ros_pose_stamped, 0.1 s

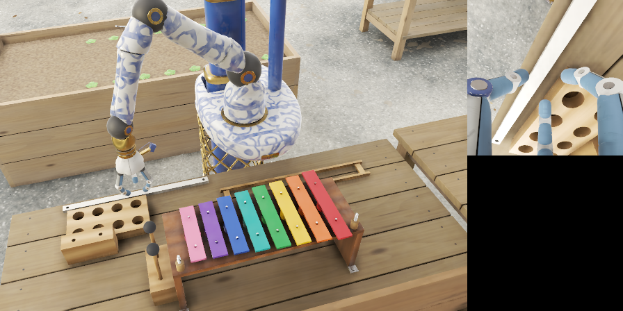R 162 -404 52, 0 0 -100, 100 0 0, 47, tips 0 -31 147, 27 15 146, -27 16 146. Base. Camera 1171 -316 1040, -72 18 -67, 26 96 -3
pose: {position: {x: 0.1624, y: -0.4037, z: 0.0520}, orientation: {x: 0.708, y: 0.706, z: -0.001, w: 0.002}}
gripper: {position: 0.0469}
thumb: {thumb_x: 0.0000, thumb_y: -0.0315, thumb_z: 0.1467}
index: {index_x: 0.0273, index_y: 0.0155, index_z: 0.1462}
middle: {middle_x: -0.0273, middle_y: 0.0156, middle_z: 0.1464}
base: {forward: 0.0000, left: 0.0000, turn_left: 0.000}

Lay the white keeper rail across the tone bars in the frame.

pose: {position: {x: 0.1623, y: -0.4038, z: 0.0378}, orientation: {x: 0.708, y: 0.706, z: 0.000, w: 0.002}}
gripper: {position: 0.0470}
thumb: {thumb_x: 0.0000, thumb_y: -0.0321, thumb_z: 0.1462}
index: {index_x: 0.0277, index_y: 0.0155, index_z: 0.1463}
middle: {middle_x: -0.0271, middle_y: 0.0156, middle_z: 0.1470}
base: {forward: 0.0001, left: 0.0000, turn_left: 0.000}
